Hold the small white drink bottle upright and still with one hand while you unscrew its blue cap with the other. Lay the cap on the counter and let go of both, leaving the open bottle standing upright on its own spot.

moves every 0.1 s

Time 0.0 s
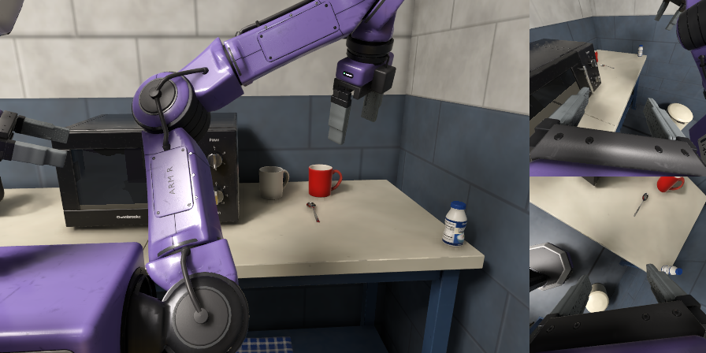C517 R541529414499592539569473567094e468517385 L412536412584534543538522410094e296545351

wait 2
R502501502501501501500
R505503504502503502500
R509506507503505503500e505498500
R513509510504508504500e507497499
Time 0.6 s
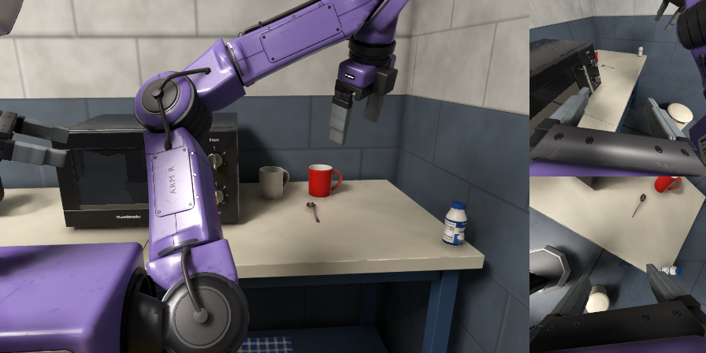C517 R542529415498591541571473565094e468517385 L412536412584534543538522410094e296545351

R518511514506510505500e509496498
R522514517507513506500e512496498
R527517519508515507500e514496498
R531521520509518508500e516496498
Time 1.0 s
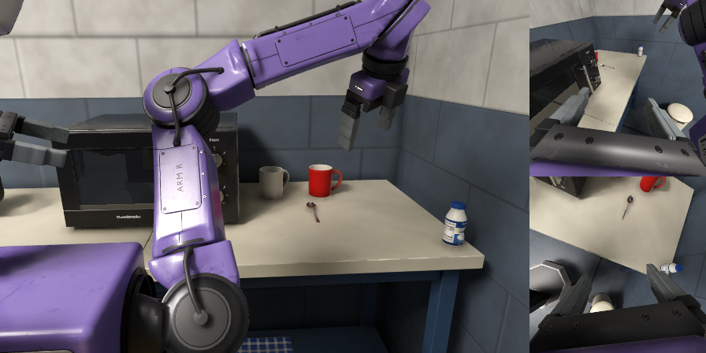C517 R549534420498588547581474552094e472515384 L412536412584534543538522410094e296545351

R536524521510520508500e518496498
R540528522510522507500e519495497
R544532521509523507500e521495496
R547537521509525506500e523495496
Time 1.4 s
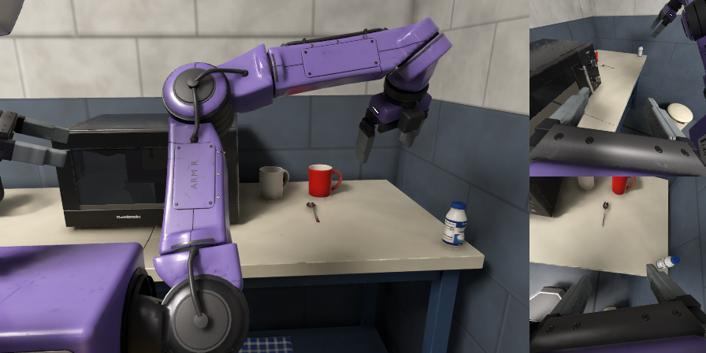C517 R561543428502582557593478529094e479514384 L412536412584534543538522410094e296545351

R549541519509526506500e524496495
R549544518508527504500e524496494
R549547516507528503500e525496493
R547548515506528502500e526497493
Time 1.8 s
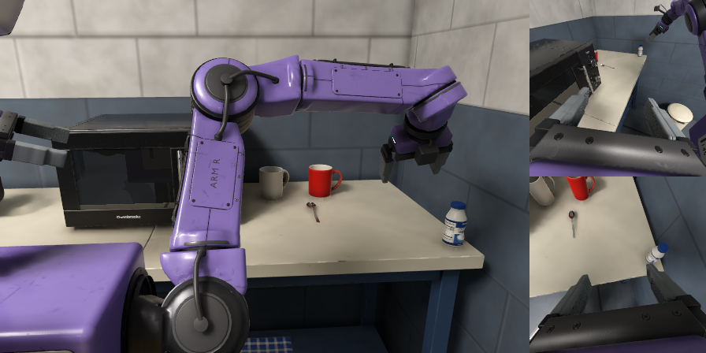C517 R576555433512578561598483502094e488512382 L412536412584534543538522410094e296545351

R544550513506527500500e526498492
R540549512506526498500e526499491
R536548512505525497500e526499490
R531544512505524496500e526500490
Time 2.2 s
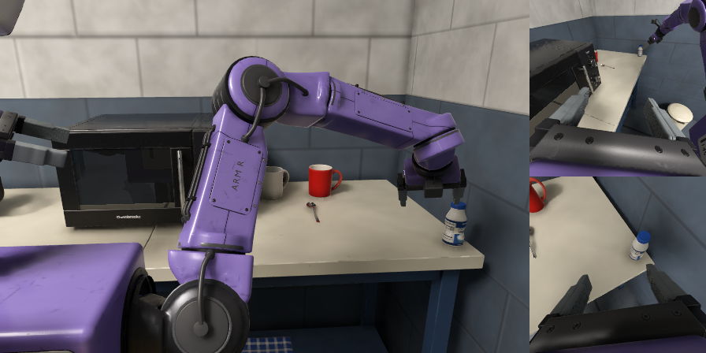C517 R590572438530574560594485471094e497512379 L412536412584534543538522410094e296545351

R526539512506523494500e526501490
R520534513507521493500e525501489
R515528514508520492500e525502489
R510521515508518492500e525503489
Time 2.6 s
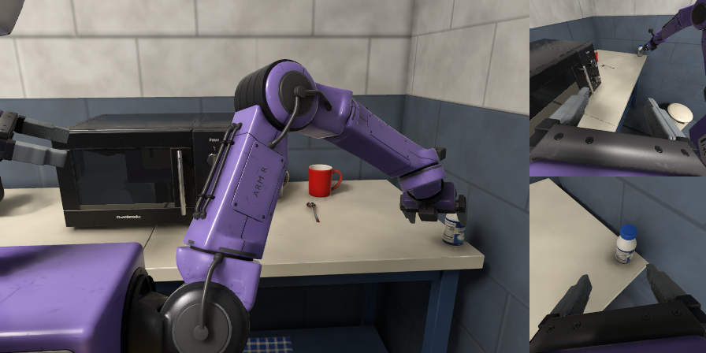C517 R599585442549568555583482447094e506512376 L412536412584534543538522410094e296545351

R506514515509517491500
R503507515510516491500
R499501515511515491500
R497497514512514492500
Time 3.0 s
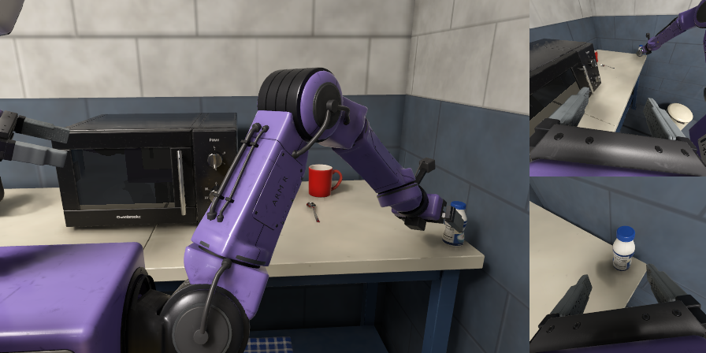C517 R601590448568555549567482428094e514514372 L412536412584534543538522410094e296545351

R494493513513513492500e518505491
R493490512513512493500e517506492
R492487510513511494500e516505492
R492486508512510495500e514505493
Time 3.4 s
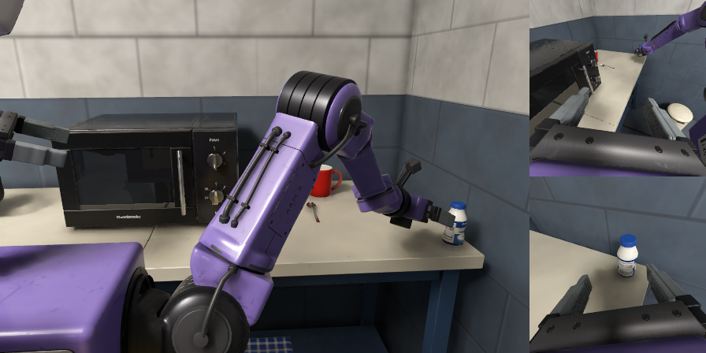C517 R599587452578542545555488417094e519515369 L412536412584534543538522410094e296545351

R492486506511509495500e512505494
R493487505510507496500e510505495
R494488504509506497500e508504495
R495490502507505498500e506503497
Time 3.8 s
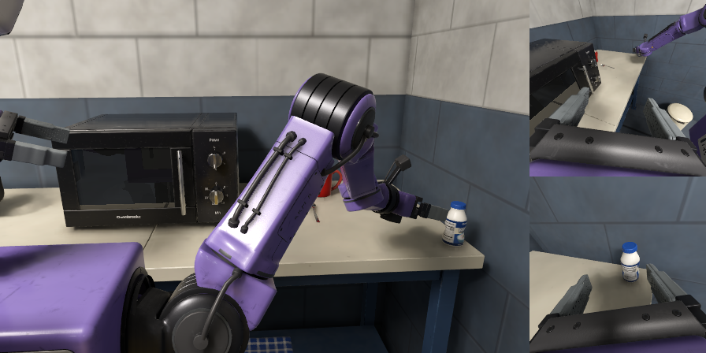C517 R597583454584534543547495412094e523517367 L412536412584534543538522410094e296545351

R496492501505504498500e505502498
hold
R499497501502501499500
hold
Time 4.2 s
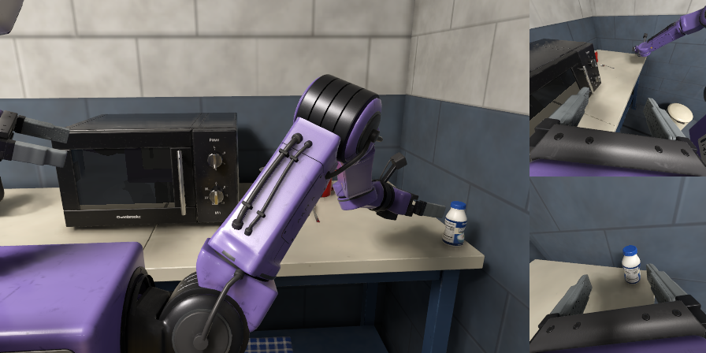C517 R596581454586530541543499410094e524517366 L412536412584534543538522410094e296545351

R500500500
hold
hold
hold
R509509500500504500490
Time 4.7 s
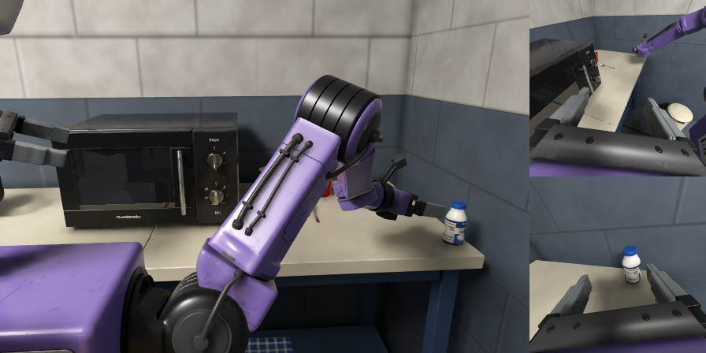C517 R596581455586529541543500410094e524517366 L412536412584534543538522410094e296545351

R518518501500509500500
R528527501500514500500
R534530502500518500500
R537529501500519500500
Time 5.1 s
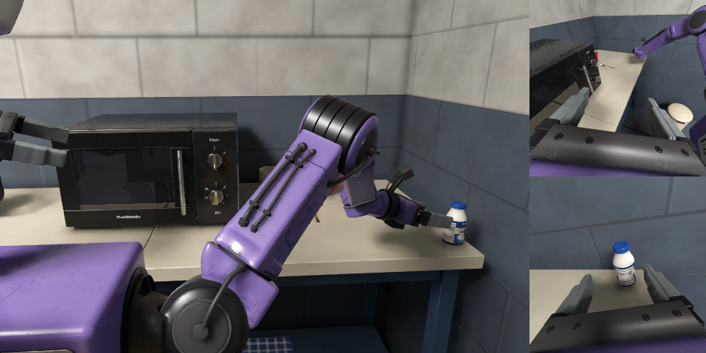C517 R605589455592529526528500404084e526524375 L412536413583534544538522410094e296545351

R537525501500517500500
R534521502500512500500
R532516502500506500490
R527512502
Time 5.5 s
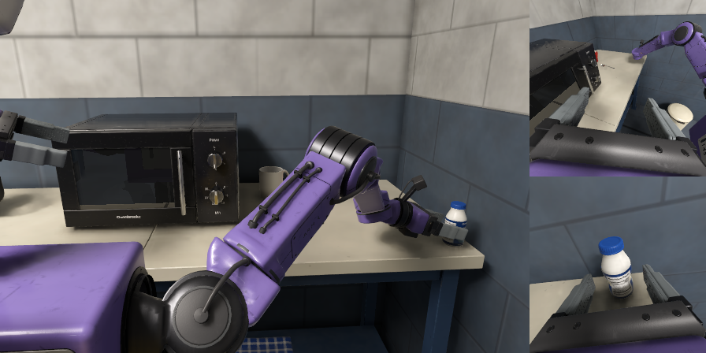C517 R615596456595530514515500401082e530536384 L412536413583534544538522410094e296545351

R522508502
R513504502
hold
hold
